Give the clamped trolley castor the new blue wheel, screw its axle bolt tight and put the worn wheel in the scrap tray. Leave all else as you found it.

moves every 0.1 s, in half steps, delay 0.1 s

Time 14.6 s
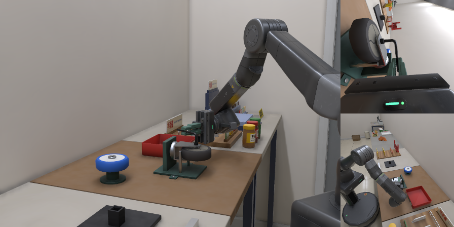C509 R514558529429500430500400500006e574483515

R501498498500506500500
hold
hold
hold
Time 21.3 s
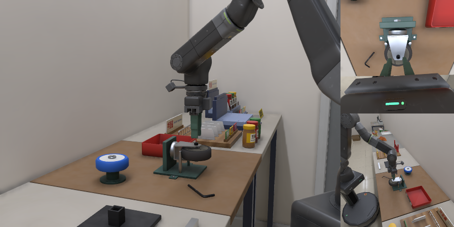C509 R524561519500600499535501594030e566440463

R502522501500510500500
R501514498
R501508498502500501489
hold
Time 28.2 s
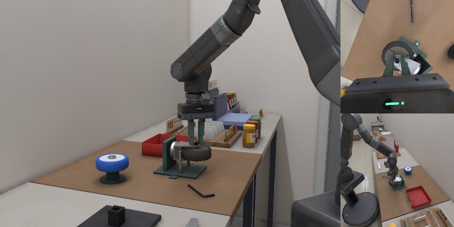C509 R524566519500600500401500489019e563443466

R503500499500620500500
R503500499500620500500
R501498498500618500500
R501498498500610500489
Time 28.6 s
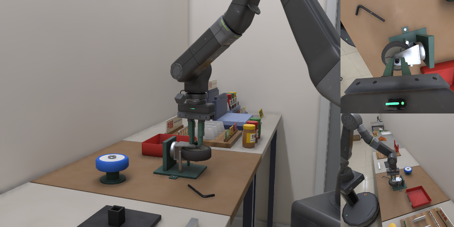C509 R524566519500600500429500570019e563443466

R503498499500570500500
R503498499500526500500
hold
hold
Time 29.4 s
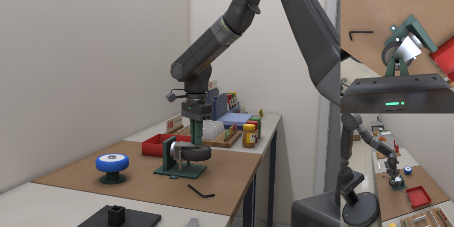C509 R524566519500600500441500581012e563443466

R501498498500386500500
R501498498499382502500
R503498499499380502500
R503498499500380500500
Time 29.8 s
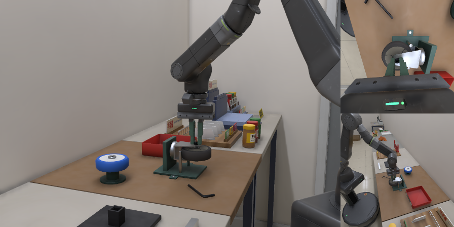C509 R524566519500600500400500507012e564443466

R503498499500382500500
R501498498500382500500
R503498499500380500500
R503498499500380500500
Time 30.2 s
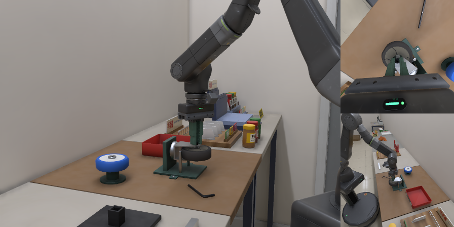C509 R524566519500600500431500428012e563443466

R503498499500380500500
R503498499500380500500
R503498499500382500500
R503498499500382500500
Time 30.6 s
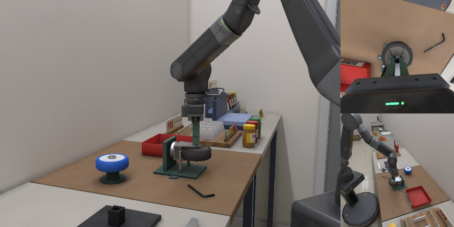C509 R524566519500600500512500401012e563443466

R503498499499380502500
R503498499499380502500
R503498499500380500500
R503498499502380501500
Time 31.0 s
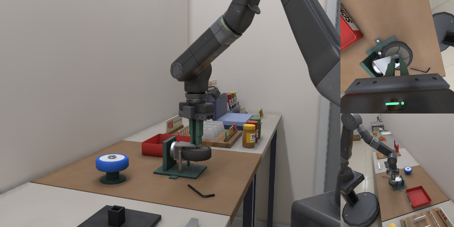C509 R524566519500600499578499438012e564443466

R503498499502382501500
R502498501500382500500
R502498501500380500500
R502498501502388501510
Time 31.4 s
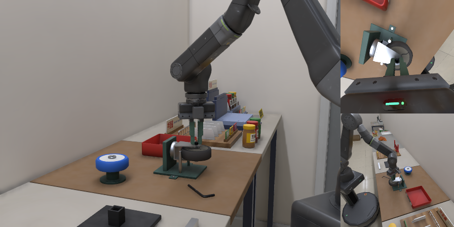C509 R524566519501600499598500521012e563443466

R502498501502430501507
R502498501500474500500
hold
hold
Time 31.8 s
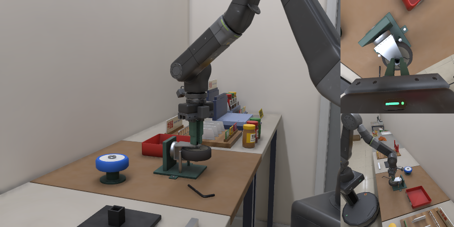C509 R524566519501600500580500560019e563443466

hold
hold
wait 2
R501500498500550500500
R501500498500598500500
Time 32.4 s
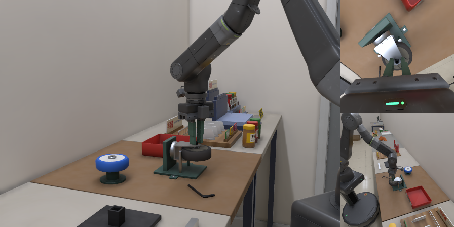C509 R524566519501600500588500548019e563443466

R501498498502618501500
R503498499502620501500
R504498497500620500500
R503498499500618500500
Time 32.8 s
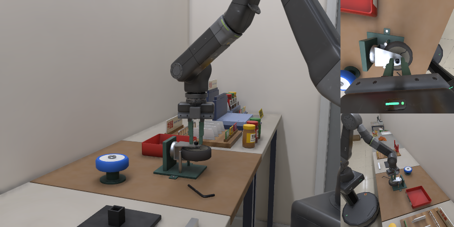C509 R524566519500600500593500463019e564443466

R501498498500618500500
R501498498500620500500
R503498499500620500500
R503500499500618500500
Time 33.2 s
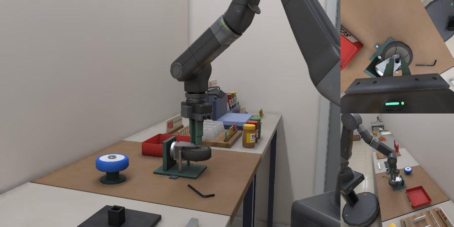C509 R524566519500600500530500405019e564443466

R503500499500618500500
R501498498500620500500
R501498498500620500500
R501498498500620500500
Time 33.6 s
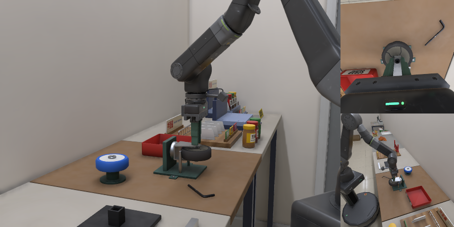C509 R524566519500600500446500416019e564443466

R503498499500620500500
R503498499500618500500
R503498499500618500500
R503500499500620500500
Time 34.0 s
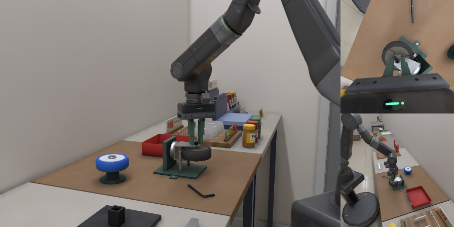C509 R524566519500600500402500478019e564443466

R501500498500620500500
R501498498500620500500
R501498498500618500500
R503498499500610500490
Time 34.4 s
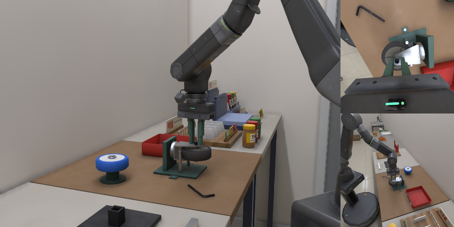C509 R524566519500600500429500570019e564443466

R503498499500570500500
R503498499500526500500
hold
R503498499502500501495
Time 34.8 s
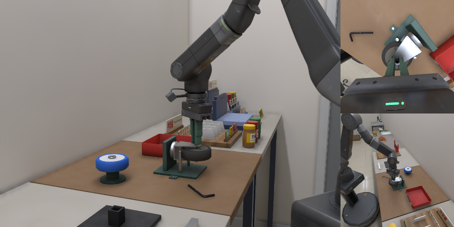C509 R524566519500600499454501589012e564443466

hold
R501498498500492500500
R501498498500450500500
R501498498500406500500
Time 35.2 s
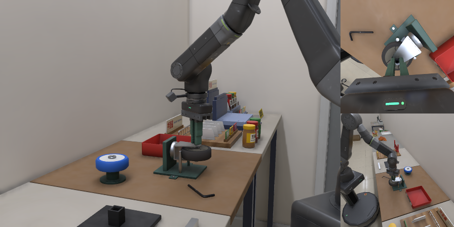C509 R524566519500600500448500585012e564443466

R503498499500386500500
R503498499500382500500
R503498499500380500500
R503498499500380500500
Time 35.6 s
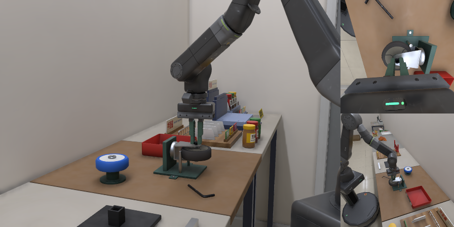C509 R524566519500600500400500507012e564443466

R503498499500382500500
R503498499500382500500
R503498499500380500500
R503498499500380500500
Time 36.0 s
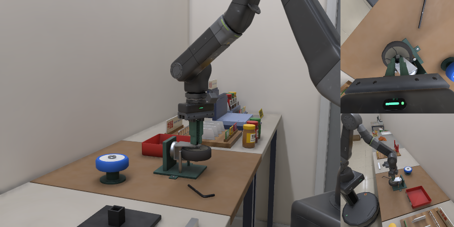C509 R524566519500600500431500428012e564443465

R503498499500380500500
R503498499500382500500
R503498499500382500500
R503498499500380500500
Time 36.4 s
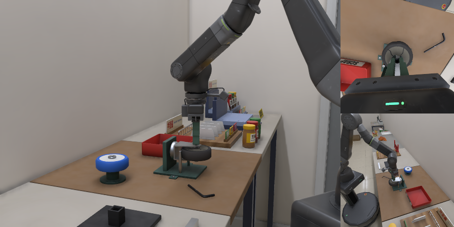C509 R524566519500600500512500401012e564443465

R503498499500380500500
R503498499500380500500
R503498499500382500500
R503498499500382500500
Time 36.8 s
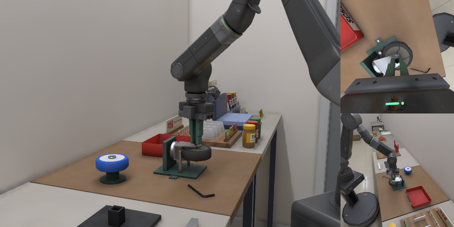C509 R524566519500600500585500447012e564443465

R503498499500380500500
R503498499500380500500
R503498499500380500500
R502498501500388500510
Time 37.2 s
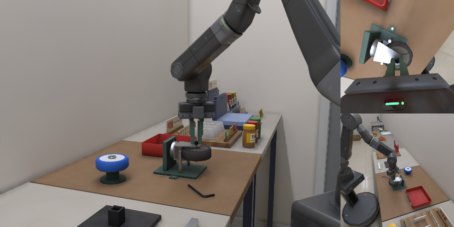C509 R524566519500600500595500532012e564443465

R502498501500430500507
hold
R502498501500496500500
hold
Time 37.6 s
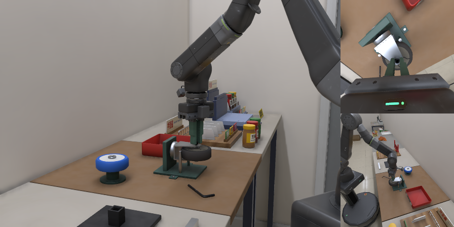C509 R524565520500600500580500560019e564443466

hold
R502500497
hold
hold
hold
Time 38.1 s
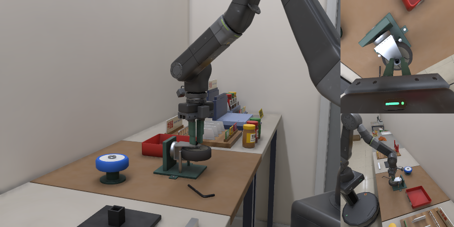C509 R524566519500600500580500560019e564443466

R503498499500550500500
R503498499500598500500
R503498499500618500500
R501498498500620500500
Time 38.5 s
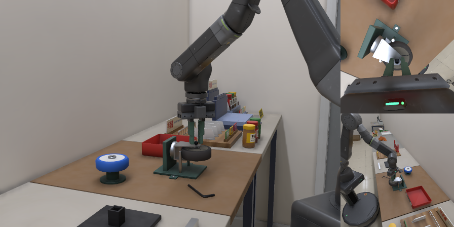C509 R524566519500600499600500507019e564443466

R501498498500620500500
R501498498500618500500
R503498499501618498500
R503498499501620498500
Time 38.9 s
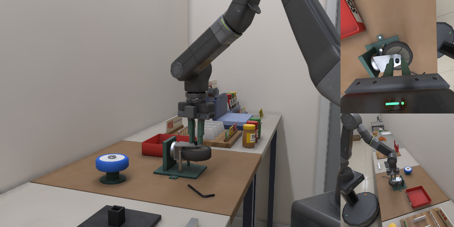C509 R524565519500600500568500427019e564443465

R501500498500620500500
R503500499500620500500
R503498499500620500500
R503498499500618500500
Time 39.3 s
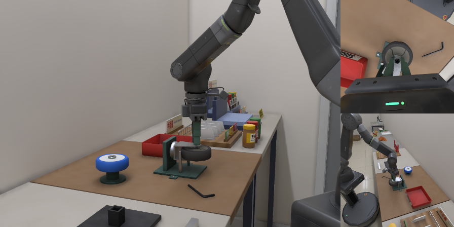C509 R524566519500600500497500400019e564443466

R501498498500618500500
R501498498500620500500
R501498498500620500500
R503498499500620500500
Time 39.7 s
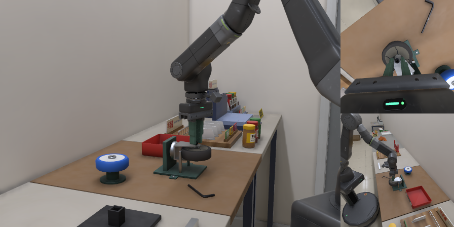C509 R524565519500600500415500448019e564443465

R503500499500618500500
R503500499500618500500
R503498499500620500500
R501498498500620500500
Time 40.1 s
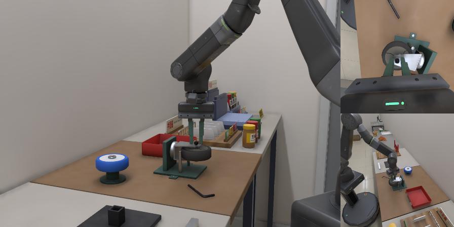C509 R524566519500600500406500533019e564443466

R501498498500620500500
R501498498500610500490
R503498499500570500500
hold
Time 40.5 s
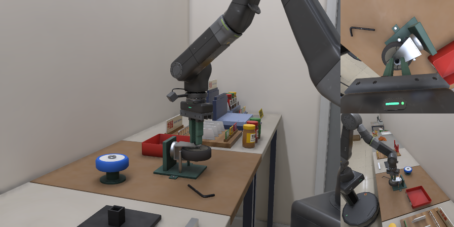C509 R524565519500600499449501586019e564443466

hold
R503498499502500501500
hold
R503498499500492500500
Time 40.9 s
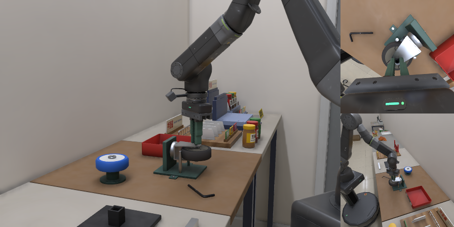C509 R524565519500600500454500589013e564442465

R503498499500450500490
R503498499500406500500
R503498499500386500500
R503498499500382500500
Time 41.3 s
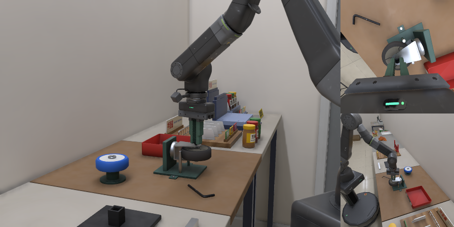C509 R524565519500600500413500550013e564443465

R503498499500380500500
R503498499500380500500
R503498499500382500500
R503498499500382500500
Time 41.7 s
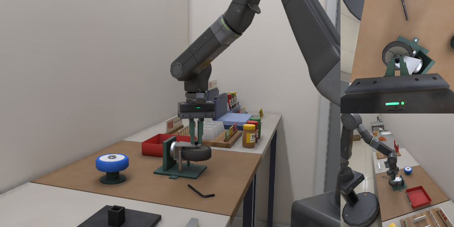C509 R524565519500600500403500475012e564443465

R503498499500380500500
R503498499499380502500
R503498499499380502500
R503498499500380500500
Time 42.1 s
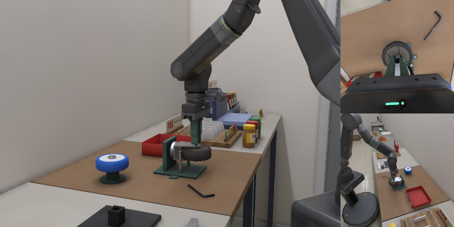C509 R524565519500600499469499405012e564443465

R503498499502382501500
R503498499500382500500
R503498499500380500500
R503498499500380500500
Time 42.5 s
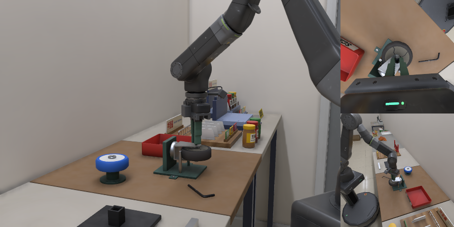C509 R524565519500600500554499416012e564443465

R503498499500380500500
R503498499502380501500
R503498499499382502500
R503498499500382500500
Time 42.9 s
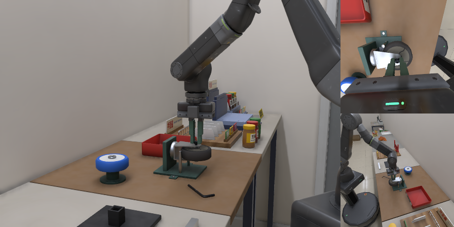C509 R524565519500600500597500478012e564442465

R503498499500380500500
R503498499500388500510
R503498499499430502507
R503498499502474501500
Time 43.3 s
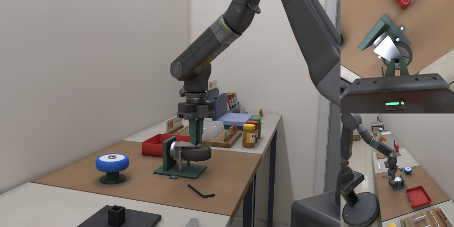C509 R524565519500600499581500558012e564443465

hold
R501498498500500500500
hold
hold
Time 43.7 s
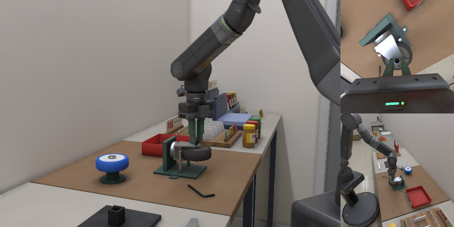C509 R524565519500600500580500560019e564442465

hold
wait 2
R503500499500550500500
R503500499500600500500
R501498498500618500500
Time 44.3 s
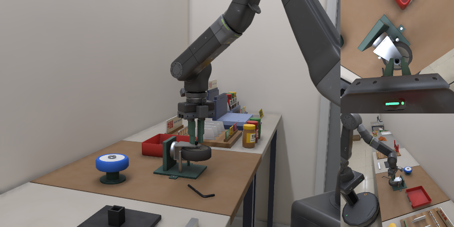C509 R524565519500600500596500528019e564443465

R501498498500618500500
R501498498500618500500
R503498499500620500500
R503498499500620500500
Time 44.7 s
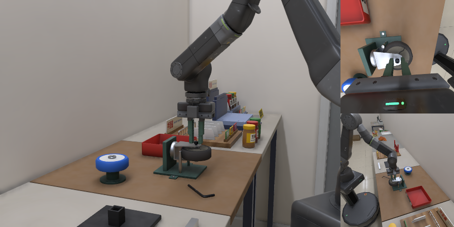C509 R524565519500600499583500444019e564443465

R503498499500620500500
R501500498500618500500
R501500498501618498500
R503498499501620498500
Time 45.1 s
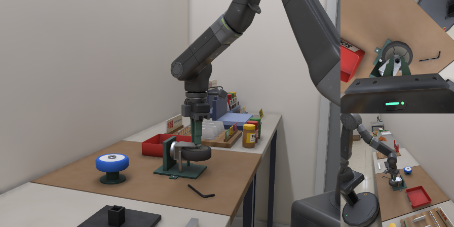C509 R524565519500600500509500400019e564443465

R503498499500620500500
R503498499500620500500
R501498498500620500500
R501498498500618500500
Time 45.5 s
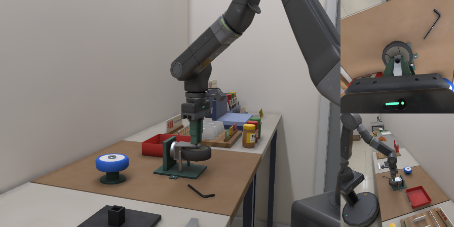C509 R524565519500600500428500430019e564443465

R503498499500618500500
R503500499500620500500
R501500498500620500500
R501498498502618501500
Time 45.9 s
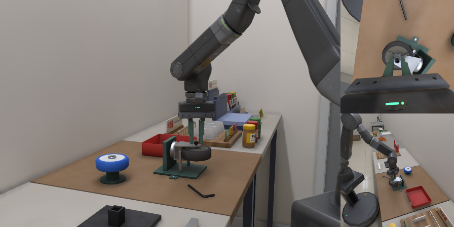C509 R524565519500600499401500511019e564443466

R503498499502618501500
R503498499500620500500
R503498499500612500489
R501498498500570500500
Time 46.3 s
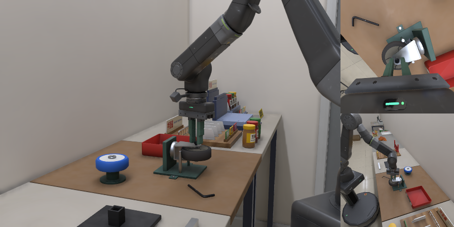C509 R524565519500600500444500583019e564443465

R501498498500526500500
hold
hold
hold
R503500499502492501495
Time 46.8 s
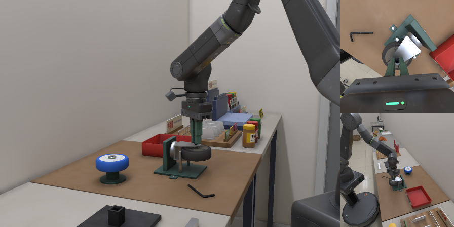C509 R524565519500600500454501589012e564443465

R503498499502450501500
R503498499500406500500
R503498499500384500500
R503498499500382500500
